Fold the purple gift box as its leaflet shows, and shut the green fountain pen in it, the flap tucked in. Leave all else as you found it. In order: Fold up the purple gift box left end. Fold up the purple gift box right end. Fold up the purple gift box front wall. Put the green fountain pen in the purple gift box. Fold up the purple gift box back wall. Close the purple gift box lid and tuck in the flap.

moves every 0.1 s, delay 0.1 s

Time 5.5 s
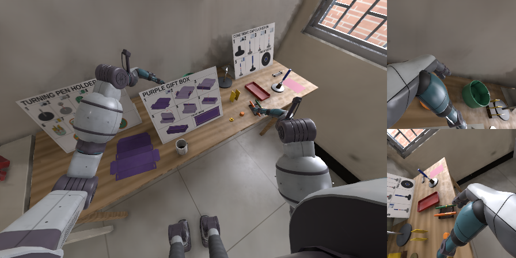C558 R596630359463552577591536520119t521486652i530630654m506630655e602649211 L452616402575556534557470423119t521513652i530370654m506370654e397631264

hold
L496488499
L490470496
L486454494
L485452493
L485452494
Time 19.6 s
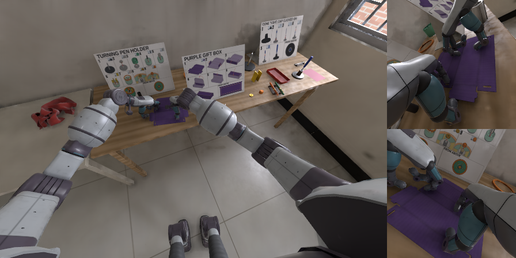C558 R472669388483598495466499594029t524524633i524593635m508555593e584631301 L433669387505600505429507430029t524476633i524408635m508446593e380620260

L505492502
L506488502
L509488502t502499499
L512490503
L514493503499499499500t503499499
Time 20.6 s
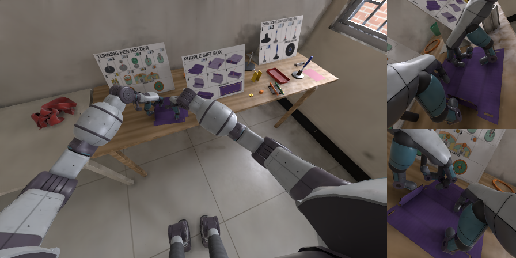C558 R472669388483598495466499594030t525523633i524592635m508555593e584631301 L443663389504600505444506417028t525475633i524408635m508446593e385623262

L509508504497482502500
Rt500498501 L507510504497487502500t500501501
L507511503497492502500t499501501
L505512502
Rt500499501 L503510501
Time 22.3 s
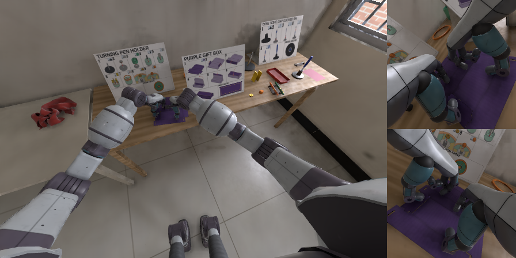C558 R472669387483598495467499594030t525524633i524593635m508555593e584631301 L446666390501600501464502407029t524476634i524408635m508446593e390627262

L490491498503519498500t500500499
R499507500t500498502 L489494498502519498500
Ri499503503 L488496498501518499500
L488495498500516499500
L488489498500510499500e488486504
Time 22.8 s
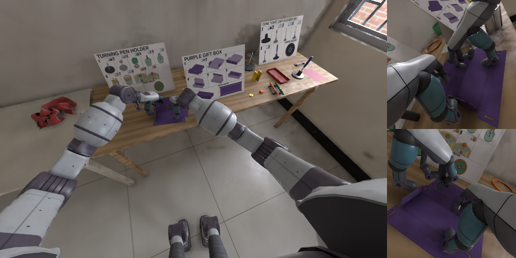C558 R472669388484599495467500594030t525524634i524592635m508555593e584631301 L441661388504600506436507424029t524476633i524408635m508446593e381620262

L489482499499504499500e488488503
Rt500499501 L493486500
Ri499504501
Rt500499500 L500500501
L500500501500501500500
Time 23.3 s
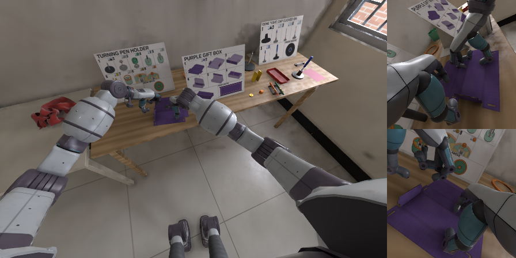C558 R472669388484599495467499594030t525524634i524592636m508555593e584631301 L438656387505600505431507428029t524476633i524408635m508446593e378616263

L500501501
L500501501500500500500
Rt501499501
hold
L499502501
hold
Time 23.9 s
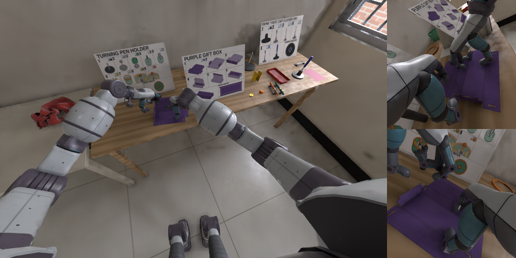C558 R472669387484599495467499594030t525523633i524593635m508555593e584631301 L438655387505600505431507428029t524476633i524408635m508446593e378616263

L499502501
L499502501
hold
hold
L500502501
hold
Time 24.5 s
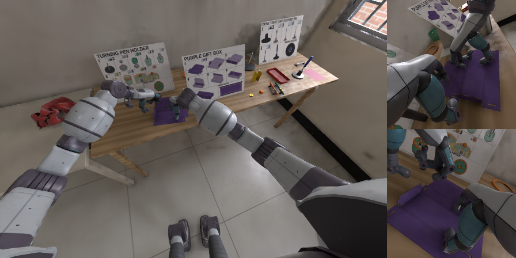C558 R472669387484599495467499594030t525523633i524593635m508555593e584631301 L438656387505600505431507428029t524476633i524408635m508446593e378616263

R500504500 L502501500499496499500
R503497500 L506500499498489498500
R508489502500498500500 L510501498497484497500
R514481505501493499500t499500500 L512500497497482497500
R516481507502488499500t499501499i501498499 L513500496496482497500
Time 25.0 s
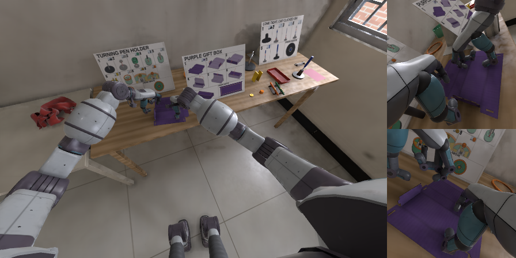C558 R474666387484599495465499594032t526523634i524596637m508555593e588629302 L441656386508600503444507418029t524476633i524408635m508446593e380619260

R515489507503484499500i501497498 L512500495496482497500
R513497507504482499500 L512502495496482497500
R512500507504482498500t499500500e519482510 L511501496497482497500
R511501507503482498500 L511501497497482498500
R511500508503482499500 L512502496497482498500
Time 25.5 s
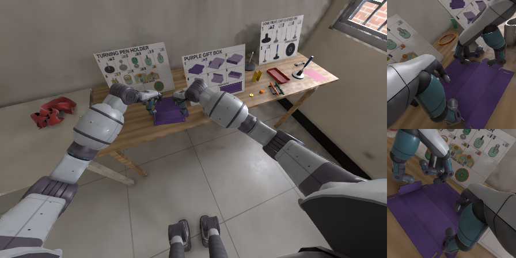C558 R481662391489599498439495579030t524524633i525593635m508555593e597620307 L447656384513599500474504404029t524476633i524408635m508446593e386626258

R511501507504482499500 L513507496497483498500
R511500507504482499500 L511516496497485498500
R511501507504482499500 L510525498498490498500
R512502507503482498500 L507533499
R512509506503484498500 L504532500
